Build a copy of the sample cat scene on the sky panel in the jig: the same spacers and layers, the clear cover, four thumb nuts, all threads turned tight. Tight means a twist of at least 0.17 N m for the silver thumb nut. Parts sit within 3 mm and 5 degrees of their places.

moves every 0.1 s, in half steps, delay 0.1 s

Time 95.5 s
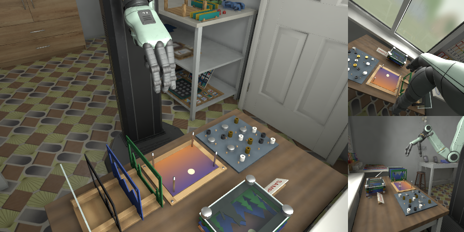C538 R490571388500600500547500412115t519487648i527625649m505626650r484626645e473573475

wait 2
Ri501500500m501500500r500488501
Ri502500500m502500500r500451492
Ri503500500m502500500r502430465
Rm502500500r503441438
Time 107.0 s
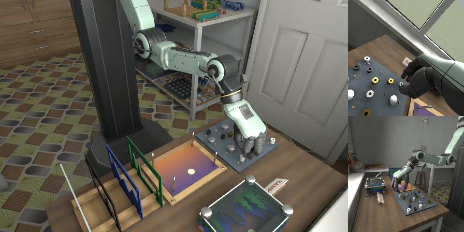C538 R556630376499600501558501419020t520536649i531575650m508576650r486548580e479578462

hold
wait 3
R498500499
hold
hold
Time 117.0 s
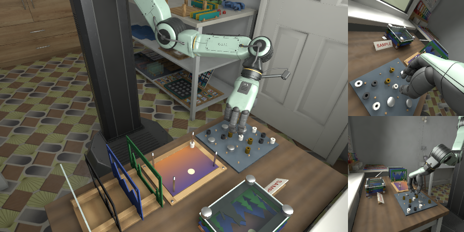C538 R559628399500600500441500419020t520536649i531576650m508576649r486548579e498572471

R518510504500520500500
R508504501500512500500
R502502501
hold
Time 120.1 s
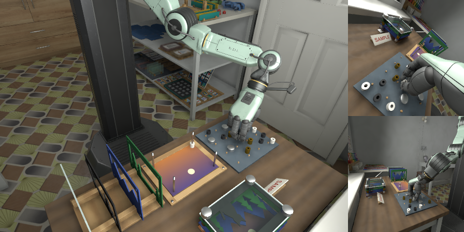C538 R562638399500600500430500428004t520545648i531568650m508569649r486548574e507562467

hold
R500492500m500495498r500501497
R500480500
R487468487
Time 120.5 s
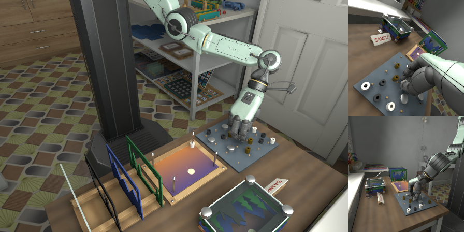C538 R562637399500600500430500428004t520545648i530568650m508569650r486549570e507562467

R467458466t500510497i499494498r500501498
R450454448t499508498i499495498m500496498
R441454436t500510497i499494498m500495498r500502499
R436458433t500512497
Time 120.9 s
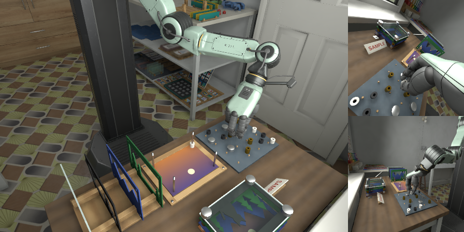C538 R556628393501600500430500428005t520544649i530568650m508569650r486550568e502566465

R435460430t501513496i499494498
R434468432
R437476435t500512496m500494497
R448482447
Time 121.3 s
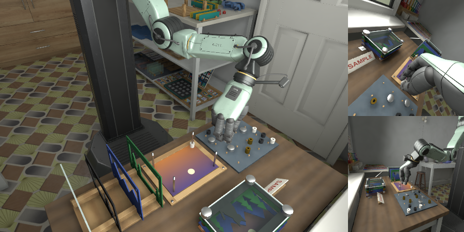C538 R541620377501600500430501428004t520545649i531568650m508569650r486552568e494568459

R466490463
R483496482
hold
R500500500
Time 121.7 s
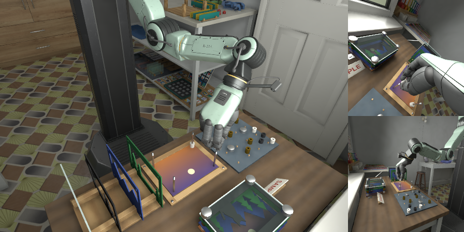C538 R533617369500600501430501428004t520545649i531568650m508569650r486552568e491568455

hold
hold
R500500500
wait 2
R503510499
R503518497
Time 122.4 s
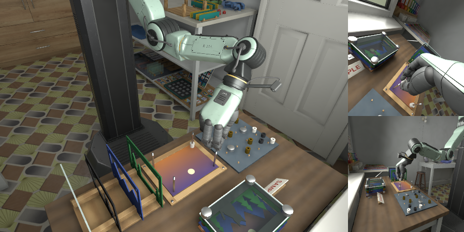C538 R533617369500600500430500428004t520545649i531568650m508569650r486552568e491568455

R503522497
R501524498
R500534500
R499548502
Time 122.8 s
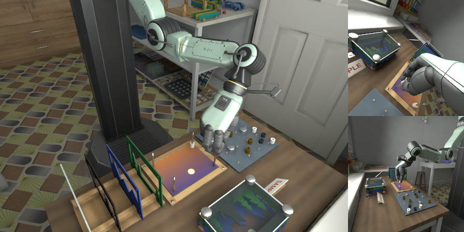C538 R533622368500600500430500428004t520545649i531568650m508569650r486552568e491567454

R500556500
R500558500
R500544500
R500526500
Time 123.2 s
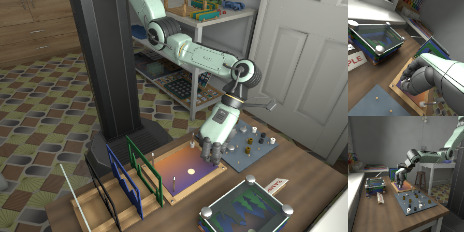C538 R533634368500600500430500428004t520545649i531568650m508569650r486552568e492567454

R500510500
hold
R500500500
hold
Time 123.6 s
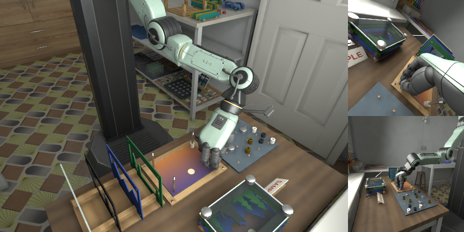C538 R533638368500600500430500428004t520545649i531568650m508569650r486552568e492566454

Rt500509497i499495498m500495498
Rt500503499i500498499m500498499
Rt500499500i500501500m500501500
hold
Ri500501500m500501500
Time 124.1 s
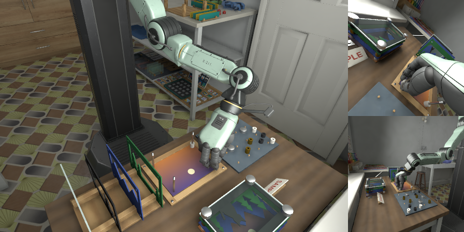C538 R533638368500600500430500428007t520543649i531568650m508571650r486552568e492566454

Rt500499500i500501500m500501500
Rt500497500i500503500m500503500
Rt500493500i500508500m500507500r500499503
Ri500506500m500506500r500499506
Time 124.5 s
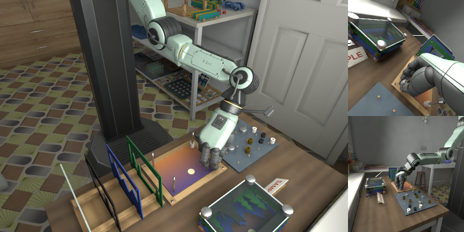C538 R533638368500600500430500428012t520541649i531571650m508573650r486552568e492566454

Rm500502500r500499506
Rt500499500m500499500r500499506
Rr500499505
R500498500m500499500r500498505
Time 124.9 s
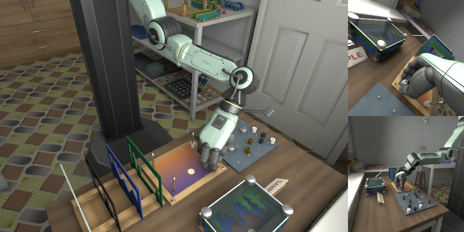C538 R533638368500600500430500428021t519536649i531576650m508577650r487550575e492566454

R500486500
R500472500
R500448500
R504428501500498500500
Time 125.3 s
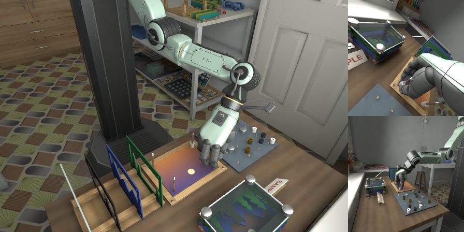C538 R533633368500600500430500428020t519536649i531576650m508576650r487548579e491567454

R525428513500486500500
R550442527501472503500
R574464539501464503500
R588484546500462500500
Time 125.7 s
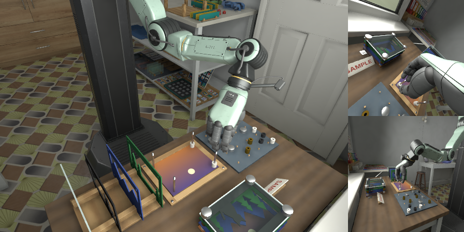C538 R541619372500600500441500419021t520536649i531576650m508576650r487548579e492568457

R592500547500462500500
R590506546500462500500
R590512546501462498500
R590518546501462498500
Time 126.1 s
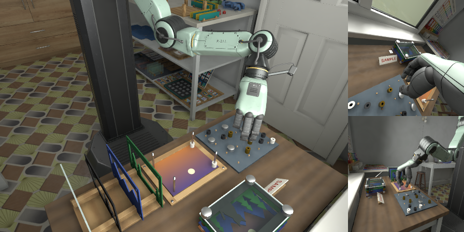C538 R561619383499600500468500405020t520536649i531576650m508576650r487548579e498568463

R590524546501464498500
R586530545501464498500
R576532538501466498500
R561534531501470498500
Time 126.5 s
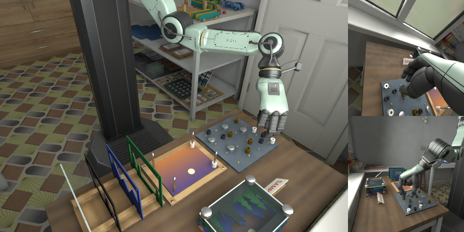C538 R581624393499600500495500400020t520536649i531576650m508576650r487548579e504565467

R539528521499478496500
R520520511499486496500
R507512504501494498500
hold
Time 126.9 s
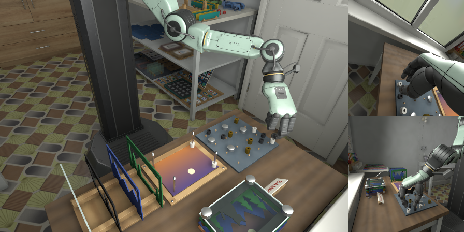C538 R588630397499600500510500400020t520536649i531576650m508576650r487548579e506564468

hold
R500500500
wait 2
R501508496
R502516494
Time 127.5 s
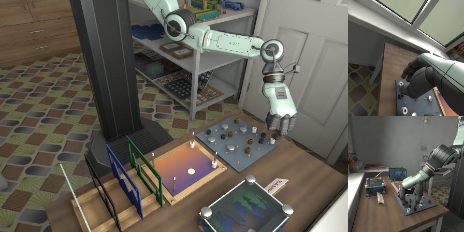C538 R589630397500600500510500400020t520536649i531576650m508576650r487548579e507563468

R499524496
R499530497
R499528497
R501520498t500502500i500498500m500498500
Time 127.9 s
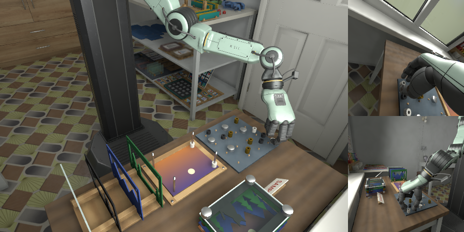C538 R589636396500600500510500400020t520536649i531576650m508576650r487548579e508562467

R500510500t500506500i500494500m500495500
Rm500495500
Rt500505500i500494500m500495500
R500500500t500505500i500494500m500495500
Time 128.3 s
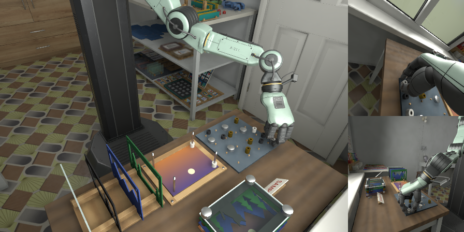C538 R589638396500600500510500400010t520541649i531571650m508571650r487548579e509561467

Rt500500499i500494500m500499500
Rt500500499i499494499
Rt500507498i499498499m500496498
Rt501512498i499498499m500494498r500500497
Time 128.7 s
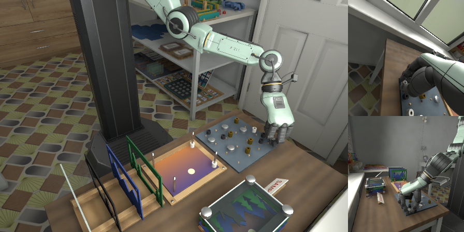C538 R589638396500600500510500400008t519541649i531565650m508570650r487548579e509561467

Rr500500496
Rt501511497i499496498
Rt501510497m499494497r500500497
Rr500500497
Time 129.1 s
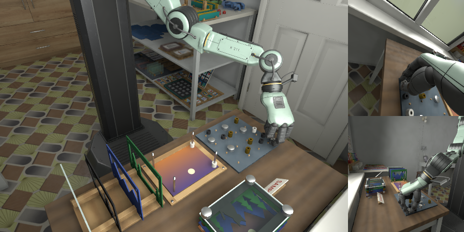C538 R589638396500600500510500400005t520544649i531566650m509570651r487548576e509561467

Rt501509497r500500497
Rr500501497
Rr500501497
R500498500
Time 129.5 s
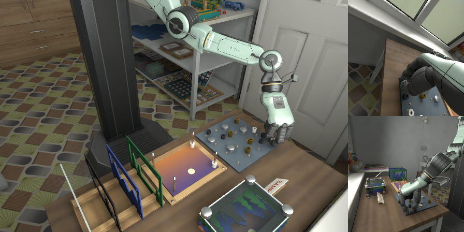C538 R589638396500600500510500400005t520544649i531566650m508569650r487549572e509561467

R498488499500498500500r500501497
R496476499500496500500
R483472494500488500500
R467472491500480500500r500502499
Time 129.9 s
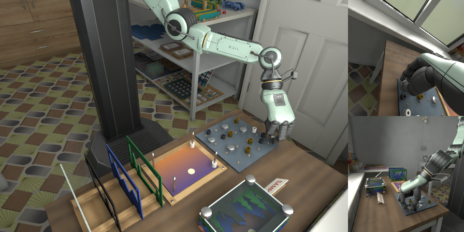C538 R588634395500600500513500401005t520544649i531566650m508569650r486550568e507562467

R452476486500474500500
R440476483500468500500t501511497
R430478481502464501500t501513496i499494498m500493497
R419478478502460501500
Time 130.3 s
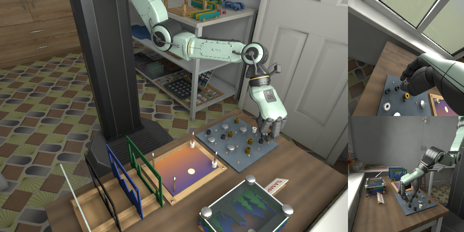C538 R577629392500600500534500406005t520544649i531566650m508569650r486552568e494573469

R408478474500456500500
R402480472500454500500i498495498
R400484471502456501500
R400486471502458501500
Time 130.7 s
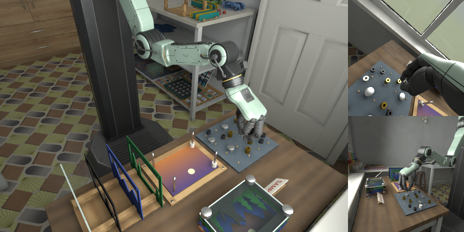C538 R556624387500600499563500422004t520544649i531566650m508569650r486552568e477582469

R400486471503458499500
R402486472502458501500
R401488469502458501500
R401490469502460501500
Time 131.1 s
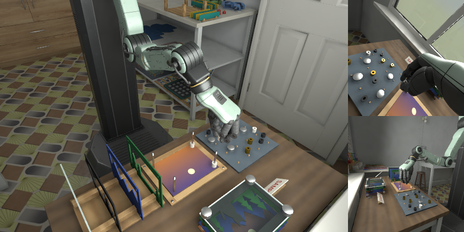C538 R535621381500600499584500446004t520544649i531566650m508569650r486552568e466585466

R401490469502460501500
R400490471502460501500
R398492471502462501500
R401492469502462501500
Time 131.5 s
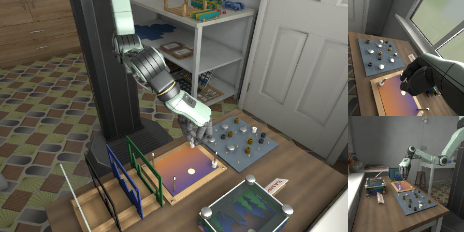C538 R513618375500600499597499474004t520544649i531566650m508569650r486552568e458583458

R400494471501462503500
R406496473501466503500
R418496475502470501500
R440498483502478501500
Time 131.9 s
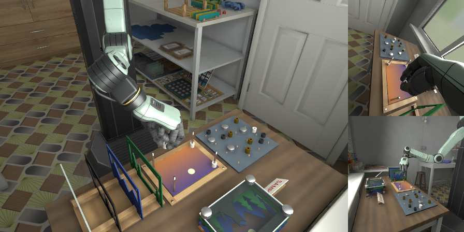C538 R492617369500600499600500501004t520544649i531566650m508569650r486552568e450578448

R463500490501488503500
R482500496501494503500t501511497i499496499
Rt501509497i500497499m500494498
hold
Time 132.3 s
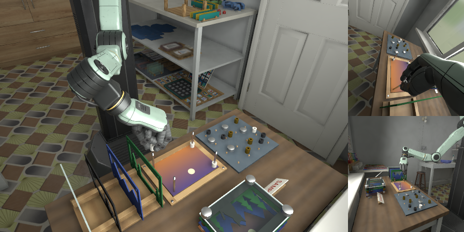C538 R484617367500600500599500510005t520544649i531566650m508569650r486552568e447574443

hold
Rm499494497
hold
hold
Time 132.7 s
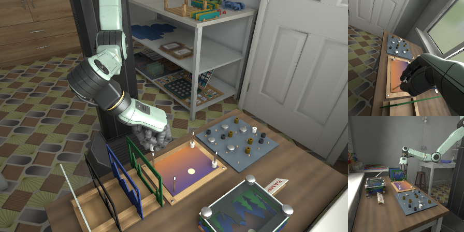C538 R484617367500600500599500510004t520544649i531566650m508569650r486552568e447574443

R500510500
R500520500
R498524499
R498524499
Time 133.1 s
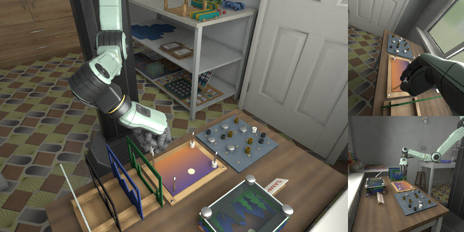C538 R484620367500600500599500510004t520544648i531566650m508569650r486552568e447574443

R500534500
R500546500
R500556500
R500558500
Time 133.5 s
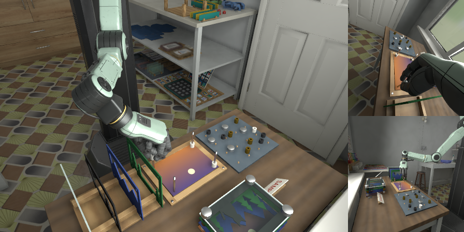C538 R484629367500600500599500510003t520545648i531566650m508569650r486552568e447575443

R502546501t499510497i498496499
R502528501t499511497m500494498
R500512500t499512496i499495498
Rt500511497i499496499
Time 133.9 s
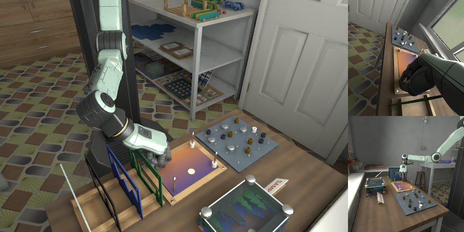C538 R484637367500600500599500510004t520544649i531566650m508569650r486552568e447575443

Rt500508498i499497499m500495498
hold
Rt500506498i499497499m500496498
Rt500502499i500499499m500499499
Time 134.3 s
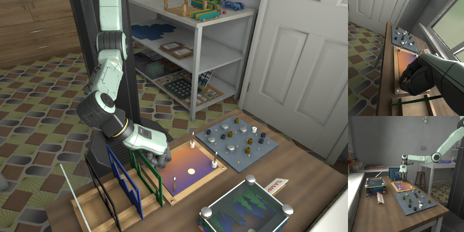C538 R484638367500600500599500510004t520544649i531566650m508569650r486552568e447575444

Rt500500499i501500500m500501500
Rt500499500i500501500
Rm500501500
Rt500499500i499501500m500501500
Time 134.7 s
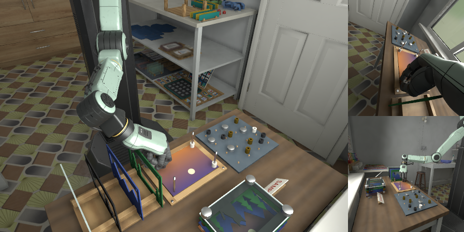C538 R484638367500600500599500510007t520542649i531567650m508570650r486552568e447575444

Rt500498500i500503500m500503500
Rt500493500i500510500m500507500r500498503
Rt500494500r500497507
Rt500497500i500505500m500503500r500497508
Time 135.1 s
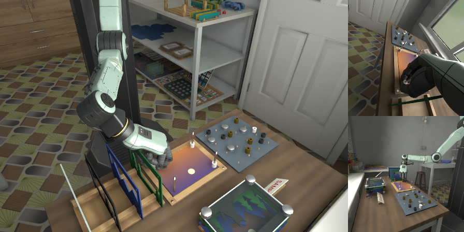C538 R484638367500600500599500510017t519538649i531574650m508575650r487551569e447575444

Rr500499507
Rm500499500r500500505
R500498500
R500486500r500500502
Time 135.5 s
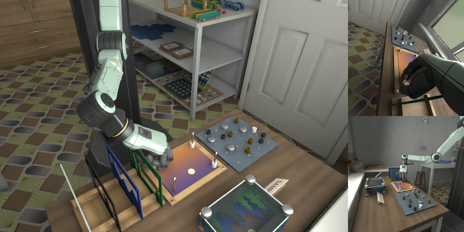C538 R484638367500600500599500510021t520536649i531576650m508576650r487549578e447575444

R500470500i500499500
R502446501
R505426504
R527424513502494501500
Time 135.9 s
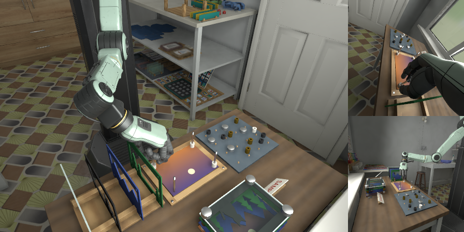C538 R484628367500600500599500510020t519536649i531575650m508576650r487549579e447575444

R554434526502488501500
R579456534500486500500
R592478541500484500500
R594492546502484501500
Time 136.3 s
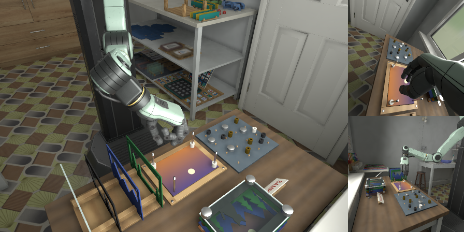C538 R498616373500600499598500519020t519536649i531575650m508576650r487549579e452575445

R594498546503486499500
R593504543501486498500
R593508543501486498500
R595512544501486498500
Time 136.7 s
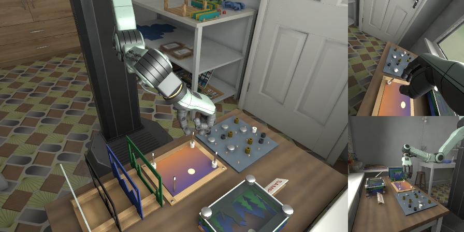C538 R519616383499600500595501530020t519536649i531575650m508576650r487549579e461575447

R595514544501486498500
R593516543501486498500
R591518543501486498500
R591520543498486499500
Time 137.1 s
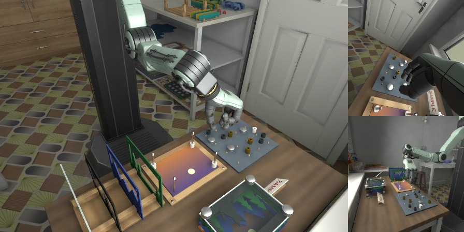C538 R540620392499600501592500540020t519536649i531575650m508576650r487549579e471574449

R591522543498486499500
R591522543501486498500
R589524542501486498500
R584524538499486497500
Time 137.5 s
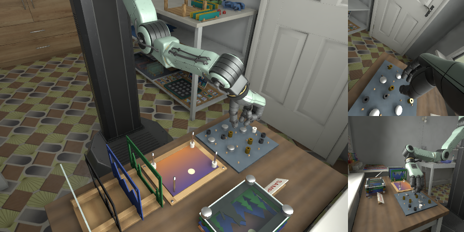C538 R560625402499600501586501550020t519536649i531575650m508576650r487549579e483569450

R575524535499488497500
R553518526499490497500
R531512514501492498500
R513504504
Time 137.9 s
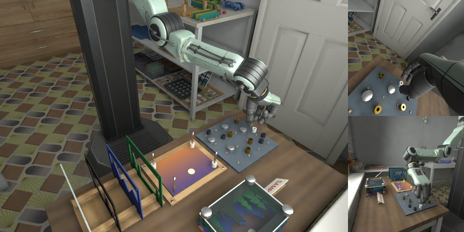C538 R574630409499600500581501558020t519536649i531575650m508576650r487549579e494562449

R503500499
hold
hold
hold
R500508500
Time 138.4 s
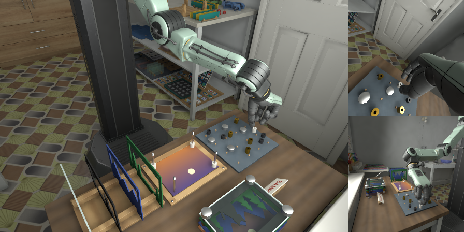C538 R575630409500600500581500559020t519536649i531575650m508576650r487549579e495560448

R499516502
R499526502
R499530502
R500526500
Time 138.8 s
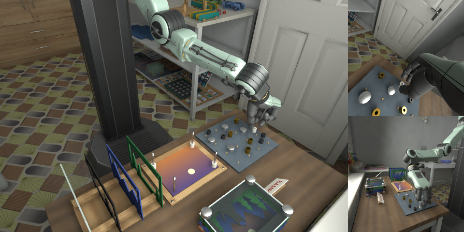C538 R575634410500600501581500559020t519536649i531575650m508576650r487549579e496559448

R500518500
R500510500
hold
hold
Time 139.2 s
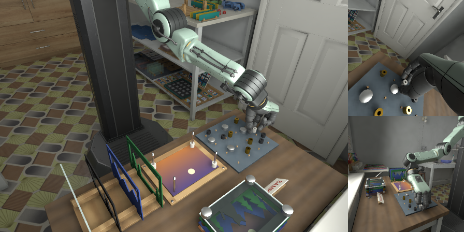C538 R575638410500600501581500559020t519536649i531575650m508576650r487549579e497557447

Rt500502500i500498500m501498500
Rt500505500i500494500m501495500
Rm500495500
Rt500505500i500494500m500494500
Rt500504500i500494500m500494500
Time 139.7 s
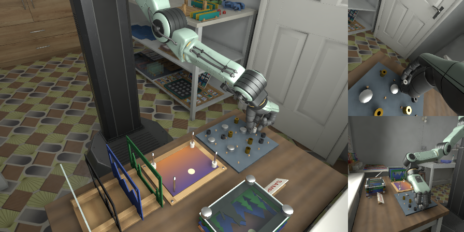C538 R575638410500600501581500559012t520540649i531571650m508572650r487549579e497558447

Rt500504500i500494500m500494500
Rt500501499i499497499m500498499
Rt500507498i499497499m499497498r500500499
Rt501512496i498496498m499496497r500500496
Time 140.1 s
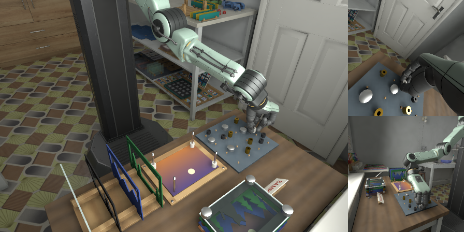C538 R575638410500600500581500559006t520541649i531566651m508568651r487549579e497558447

Rt501515495i499495497m499494497
Ri499494497r500500496
Rt501509497i499495498m500495498r500500497
Rt501508498r500500497
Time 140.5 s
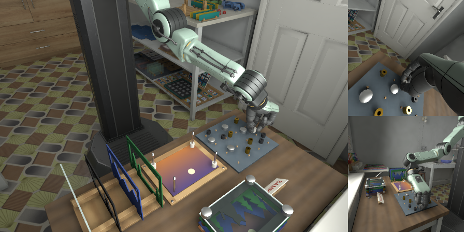C538 R575638410500600501581500559004t520544648i531567650m507568650r487549575e497558447

Rr500501497
Rt500509498r500501497
hold
R500498500r500501497
